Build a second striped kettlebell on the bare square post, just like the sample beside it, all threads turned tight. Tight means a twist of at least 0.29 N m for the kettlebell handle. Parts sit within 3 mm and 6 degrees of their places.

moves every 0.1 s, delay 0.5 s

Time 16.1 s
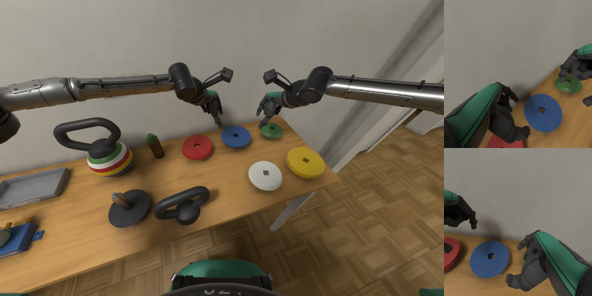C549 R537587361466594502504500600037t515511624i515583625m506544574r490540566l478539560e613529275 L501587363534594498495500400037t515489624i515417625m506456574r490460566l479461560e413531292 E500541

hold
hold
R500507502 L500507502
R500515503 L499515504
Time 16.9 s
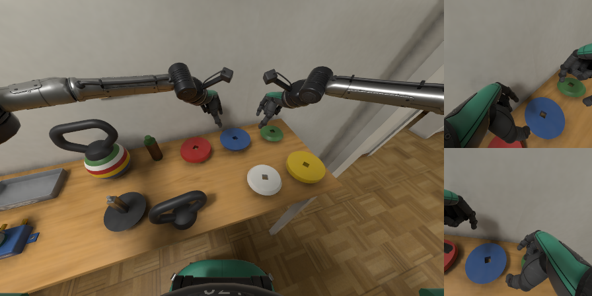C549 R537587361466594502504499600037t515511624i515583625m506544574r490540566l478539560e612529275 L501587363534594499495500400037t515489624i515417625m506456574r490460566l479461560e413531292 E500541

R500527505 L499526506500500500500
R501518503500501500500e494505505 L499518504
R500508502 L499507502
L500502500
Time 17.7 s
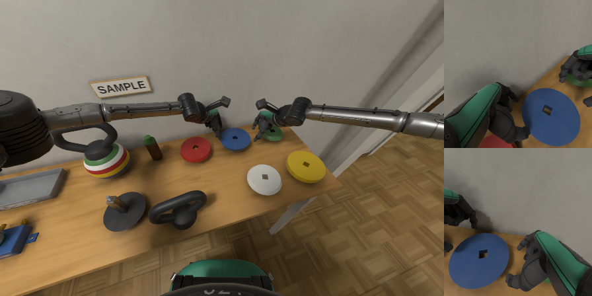C549 R537610367466594502505500600037t515511624i515583625m506544574r490540566l478539560e607538281 L501610369534594498495499400037t515489624i515417625m506456574r490460566l479461560e418541294 E500541

hold
R500498500
L500499500
hold
hold
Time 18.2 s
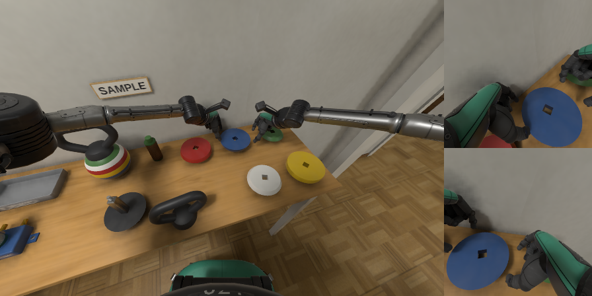C549 R537611367466594502505500600037t515511624i515583625m506544574r490540566l478539560e607538281 L501611369534594498495500400037t515489624i515417625m506456574r490460566l479461560e418542295 E500541

R497498496 L494500494
R495498492 L489503488
R496509493 L491513491
R498522497 L497524496
R500525500 L500525499
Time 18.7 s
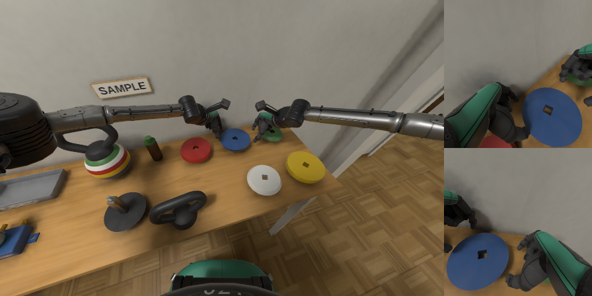C549 R537610367466594502505500600037t515511624i515583625m506544574r490540566l478539560e607538281 L501611369534594498495500400037t515489624i515417625m506456574r490460566l479461560e418542295 E500541

R500518500 L501518500
R498509500 L503508500
R494502500 L505502499501501500500
R489499500 L510499499
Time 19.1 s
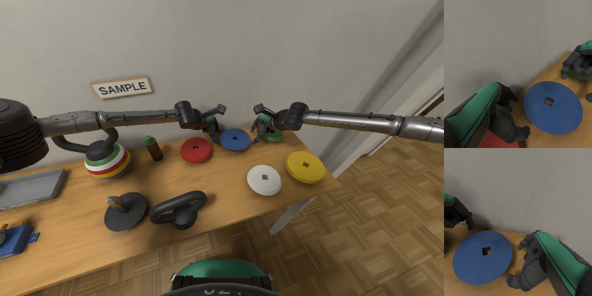C549 R536615365466594502505500600037t515511624i515583625m506544574r490540566l478539560e607540281 L498616366534594498495500400037t515489624i515417625m506456574r490460566l479461560e416544293 E500541

R486499500 L514499499500500500500
R487500500e492499507 L514500500
R489500500t500504500i500497500 L511500500t500497500i500503500e508498504
R492499500t501506500i500495500 L507499499t500494500i500505500
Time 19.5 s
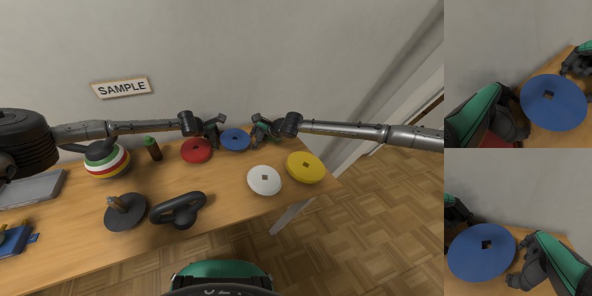C549 R534620365465594502505500600037t515511624i515583625m506544574r490540566l478539560e605543282 L499621366534594498495500400037t515489624i515417625m506456574r490460566l479461560e417547293 E500541

R494498500i500499500 Lt501494500
Li501500500
Rt505505500i501500500
hold
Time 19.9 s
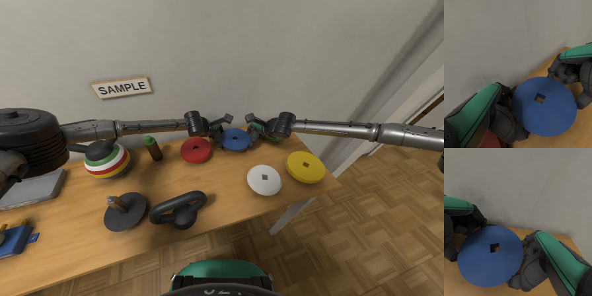C549 R529620365466594502505500600038t512510624i515583625m506544574r490540566l478539560e602543284 L504621365534594498495500400038t514490624i515417625m506456574r490460566l479461560e420548295 E500541

Rt505502500i501497500 Lt502498500i501503500
Rt505507500i501492500m500500499r500500499l501500499 L505499499t502494500i501507500m500500499r500500499l500500499
R494498500t506512500i502488500m500500497r500500497l501500497 L507499499t503489499i502512499m500500497r500500497l501500497
R492498500t506513500i502488499 L508498498t503488499i502512499m500500497
R492494500t506513500m500500497r500500497l501500497 L508494497t504488499i502512499m500500497r500500497l501499497
R492490499500499500500m500500497r500500497 L508490497t505488499m500500497r500500497
R493483500m500500497l500500498 L508483498m500500497l500500498
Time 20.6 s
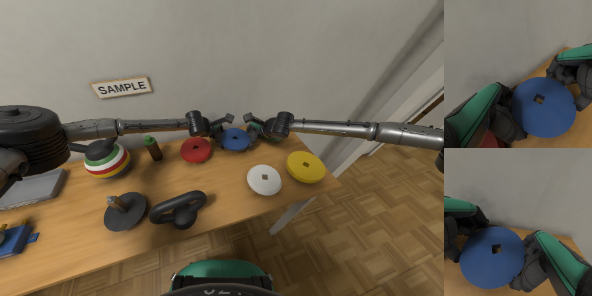C549 R529620365466594502505500600038t510510624i514583625m506544574r490540566l478539560e602543284 L504621365534594498495500400036t513488624i514418625m506456574r490460566l479461560e421547295 E500541

R493473499m500500497r500500497l500500498 L507473497m500500497r500500497l500500498
R493461498 L507461496
R493451499m500500497r500501497l500501498e504478498 L507451496m500500497r500499497l500499498e496476501
R493444499e504475498 L507444497e496472500
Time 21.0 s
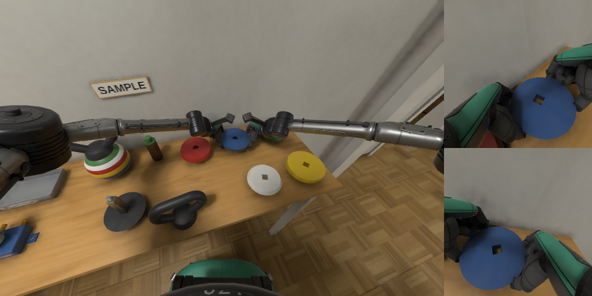C549 R529619365466594502506500600036t508511623i513581625m506544570r490540563l479539556e602543284 L504621365534594498496500400032t510485624i513421624m506456570r490460562l479460556e421547295 E500541

R493441499m501500497r500501498l500501498e503475497 L508441497m500500497r500499498l500499498e497473500
R493440499e502477497 L508440497e498474499
R492439499m500501498r500501498l500501499e500478498 L507440497e498476498
R490439499e498478499 L505440496m500499499r500499499l500499499e500474498
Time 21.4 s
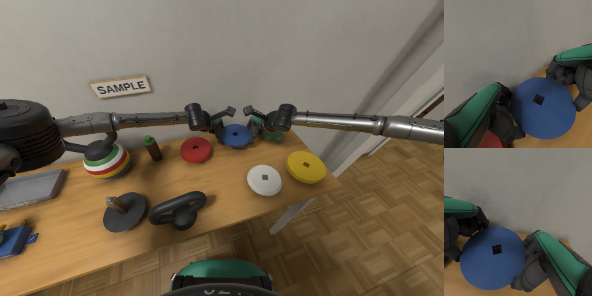C549 R529609365467594501506501600036t508511623i513581625m506544567r490540559l479539554e604537283 L504611365534594498496500400031t510484623i513421625m506456566r490460559l479460554e418541294 E500541

R488443498501498501500e495480501 L502444495501501499500
R483457500501492501500r499501499 L498457492501495499500
R478473502500486501500 L493473489500489500500r500498499
R475485503500484501500 L491485489500487500500
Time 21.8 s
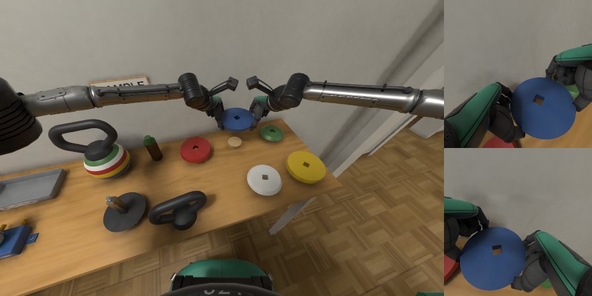C549 R529587365467594501506500600036t507512623i513581625m507544563r490541557l478541552e606528280 L504588365534594498496500400031t509484623i513421625m507456563r490459557l478459552e416531293 E500541

R475490503501484500500 L491490490501487500500
R478492501501487500500 L494493491501490500500
R482492499501491501500 L498493493501494500500
L502493495
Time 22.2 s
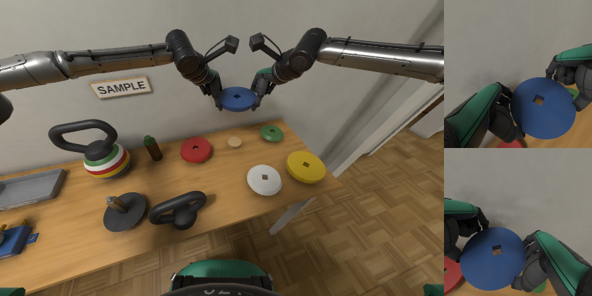C549 R526569366466594499499500600036t507512623i513581625m506545562r490542556l478541551e604523282 L501571364534594501503500400031t509484623i513421625m506455562r490458556l478458551e414523291 E500541

L505493497501500499500
R492493497501498501500
hold
L506493498501502500500
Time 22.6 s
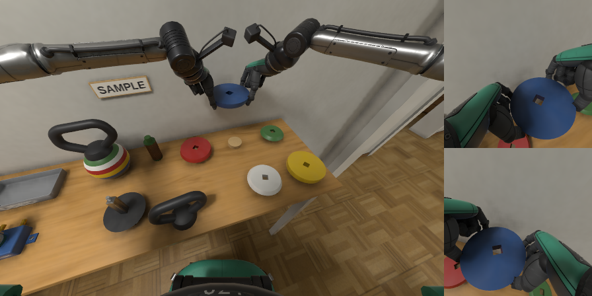C549 R519568367467594492480501598036t507512623i513581625m506545562r490543556l478541551e600524285 L496569362533594507522500402031t509484623i513421625m506455562r490457555l478458551e411522289 E500541

R493493496
L507493497 B500500501
B499499506
B497498515
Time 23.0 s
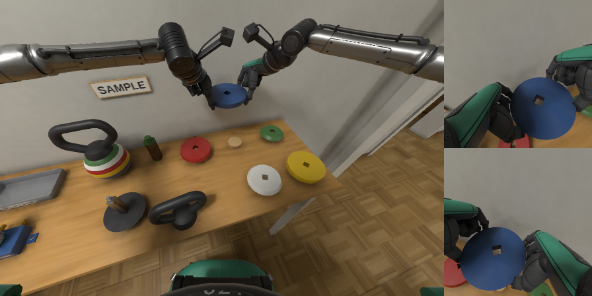C549 R518568368467594492477501597036t507512623i513581625m506545562r490543556l478541551e599525285 L495569361533594508525500403031t509484623i513421625m506455562r490457555l478458551e411522289 E500541

B495497526
B492496537
B490495547
B489494555
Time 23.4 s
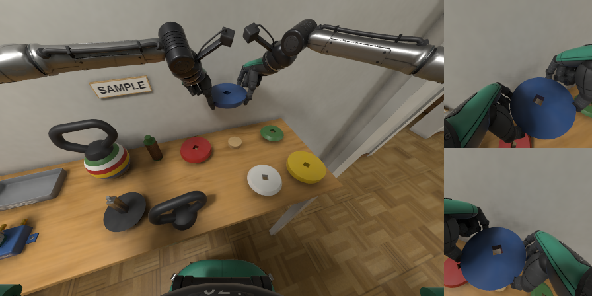C549 R518568368467594492477501597036t507512623i513581625m506545562r490543556l478541551e599525285 L495569361533594508524500403031t509484623i513421625m506455562r490457555l478458551e411522289 E500541

B488493563
B486491570
B485491574
B484491577
